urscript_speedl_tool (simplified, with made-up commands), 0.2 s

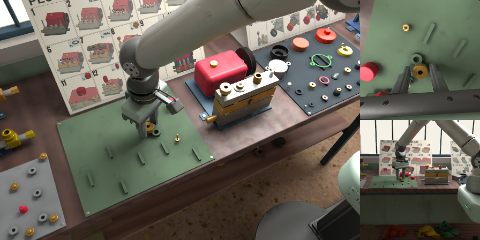R -71 597 423, 0 100 0, -55 0 -84, 36. Camera 621, 1 80 60, 100 -1 0

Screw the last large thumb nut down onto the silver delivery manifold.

speedl(in_tool([0.000, 0.000, 0.000, 0.00, 0.00, 0.00]), a=5)
rq_move(214)
